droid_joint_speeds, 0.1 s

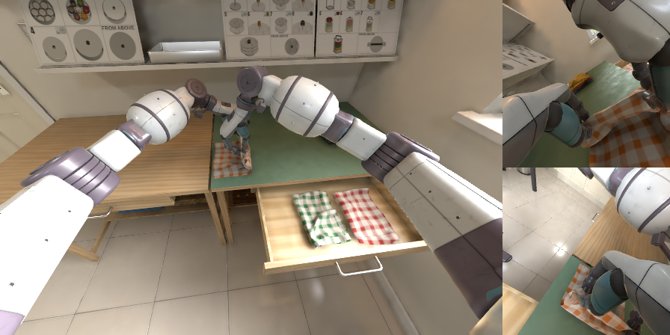R joints 100 30 -62 92 83 -89 -32, 746 -49 897, -2 -28 -96, 3 96 -28, 0, tips 22 49 152, 30 69 154, 6 69 154. L joints 103 18 -66 58 109 -64 -61, 901 -60 876, 2 -26 -96, -6 96 -26, 0, tips 23 -51 151, 30 -72 155, 6 -71 154. Torso joints 371. Base. Head -9 46. Camera 235 -12 1322, 69 -10 -72, -15 -99 0

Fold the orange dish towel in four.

[0.03, -0.13, -0.08, -0.09, -0.09, -0.06, 0.08, 1.00, 0.000, 0.000, 0.000, 0.005, -0.012, 0.004, 0.000, 0.000, 0.000, -0.07, 0.04, 0.08, -0.02, 0.05, 0.01, -0.12, 1.00, 0.000, 0.000, 0.000, 0.000, 0.000, 0.000, 0.000, 0.000, 0.000, 0.000, 0.000, 0.000, 0.00, 0.00, 0.00]
